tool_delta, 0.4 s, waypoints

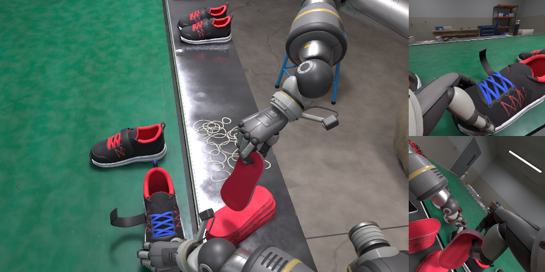R 86 560 502, -28 94 -17, -78 -33 -54, 1, tips 13 26 91, 16 41 91, 6 38 53, -8 36 47, -18 35 43. L -89 764 444, -9 78 61, 99 0 14, 75, tips 13 5 105, 18 -82 106, 4 -83 106, -10 -87 103, -23 -81 89. Camera 788, 0 70 72, 100 0 0

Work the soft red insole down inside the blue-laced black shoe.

R405578498526509455499t503509496i502489493m500500500r500499501l500500500 L500500501500500500485t500460498i499522501m500512500r501504501l500502501
